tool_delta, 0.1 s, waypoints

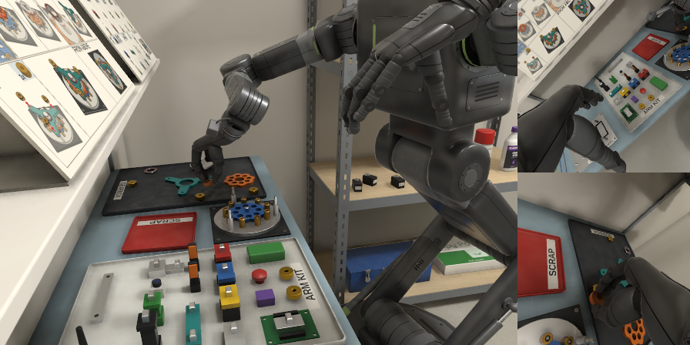R -136 366 883, -5 100 7, -85 -8 52, 18, tips 16 29 124, 24 61 125, 6 64 126, -10 41 62, -21 40 57. L 172 133 489, 1 100 0, 100 -1 -3, 96, tips 15 12 123, 21 -106 124, 4 -106 125, -13 -107 122, -28 -104 102. Base. Camera 1185, -2 38 93, 100 4 0

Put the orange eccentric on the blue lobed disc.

R508443493501497522486t500501500i500501500m500498499r500499501l500500500 L499500500 B500500500
